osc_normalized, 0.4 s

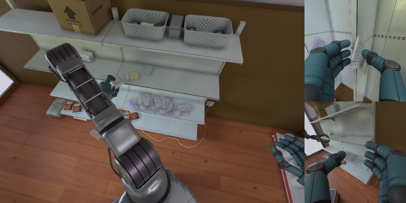R 746 -64 188, 4 100 -7, 98 -5 -17, 65, tips 0 -48 232, 37 45 234, 0 45 234, -37 45 234. L 172 982 8, 60 65 -47, 33 34 88, 37, tips 0 37 231, 37 -28 234, 0 -28 234, -37 -28 234. Camera 11 64 1024, 29 48 -83, 86 -51 0

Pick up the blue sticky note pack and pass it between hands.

[0.000, 0.000, 0.000, 0.000, 0.000, 0.000, 0.36, 0.000, 0.000, 0.000, 0.000, 0.000, 0.000, 0.000, 0.000, 0.000, 0.000, 0.000, 0.000, 0.001, -0.004, 0.008, 0.000, 0.000, 0.000, 0.77, 0.000, -0.029, 0.000, 0.000, 0.038, 0.000, 0.000, 0.038, 0.000, 0.000, 0.038, 0.000]
